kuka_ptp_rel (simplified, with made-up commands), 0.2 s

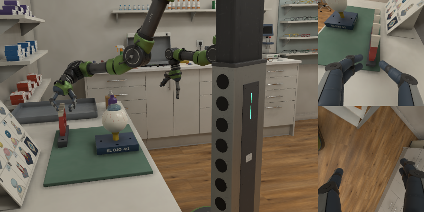R joints 0 7 88 0 -110 0, 539 -222 59, 42 0 -91, 91 0 42, 126, tips 0 -75 146, 12 74 147, -12 74 147. L joints 24 20 64 -61 -79 -150, 422 563 111, -67 36 -64, 47 88 1, 36, tips 0 27 146, 12 -26 147, -12 -26 147. Torso joints 789. Base. Camera -913 1221 448, 71 -66 -23, -68 -73 -2

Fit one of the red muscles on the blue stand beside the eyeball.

R: PTP_REL {A1 0.03, A2 -0.04, A3 0.06, A4 0.00, A5 0.00, A6 -0.03}
L: PTP_REL {A1 0.61, A2 -0.04, A3 -2.10, A4 -0.65, A5 1.86, A6 1.39}
L: GRIP(36.1)
